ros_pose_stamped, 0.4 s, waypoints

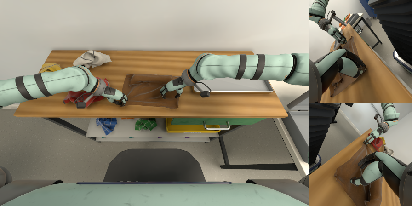R 406 -73 890, 0 3 -100, 2 100 3, 41, tips 13 12 105, 18 66 106, 3 66 105. L 380 155 865, 0 -3 -100, -5 100 -3, 0, tips 13 -37 102, 18 -46 104, 3 -44 104. Base. Head 0 55. Camera 126 0 1354, 47 0 -88, 0 -100 0
right_pose: {position: {x: 0.4064, y: -0.0725, z: 0.8896}, orientation: {x: 0.011, y: 1.000, z: 0.014, w: 0.002}}
right_gripper: {position: 0.0408}
right_thumb: {thumb_x: 0.0129, thumb_y: 0.0125, thumb_z: 0.1049}
right_index: {index_x: 0.0176, index_y: 0.0663, index_z: 0.1057}
right_middle: {middle_x: 0.0032, middle_y: 0.0655, middle_z: 0.1053}
left_pose: {position: {x: 0.3799, y: 0.1549, z: 0.8654}, orientation: {x: 0.025, y: -1.000, z: 0.014, w: 0.001}}
left_gripper: {position: 0.0000}
left_thumb: {thumb_x: 0.0126, thumb_y: -0.0373, thumb_z: 0.1018}
left_index: {index_x: 0.0177, index_y: -0.0464, index_z: 0.1040}
left_middle: {middle_x: 0.0033, middle_y: -0.0442, middle_z: 0.1035}
base: {forward: 0.0000, left: 0.0000, turn_left: 0.000}
head: {pan: -0.002, tilt: 0.960}

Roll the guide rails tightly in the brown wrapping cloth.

right_pose: {position: {x: 0.3810, y: -0.0954, z: 0.8833}, orientation: {x: 0.010, y: 1.000, z: 0.013, w: 0.001}}
right_gripper: {position: 0.0338}
right_thumb: {thumb_x: 0.0129, thumb_y: 0.0186, thumb_z: 0.1042}
right_index: {index_x: 0.0176, index_y: 0.0615, index_z: 0.1053}
right_middle: {middle_x: 0.0032, middle_y: 0.0627, middle_z: 0.1050}
left_pose: {position: {x: 0.3798, y: 0.1553, z: 0.8654}, orientation: {x: 0.025, y: -1.000, z: 0.013, w: 0.001}}
left_thumb: {thumb_x: 0.0138, thumb_y: -0.0451, thumb_z: 0.0986}
left_index: {index_x: 0.0175, index_y: -0.0396, index_z: 0.1012}
left_middle: {middle_x: 0.0034, middle_y: -0.0425, middle_z: 0.1027}
base: {forward: 0.0000, left: 0.0010, turn_left: 0.000}
head: {pan: -0.004, tilt: 0.960}
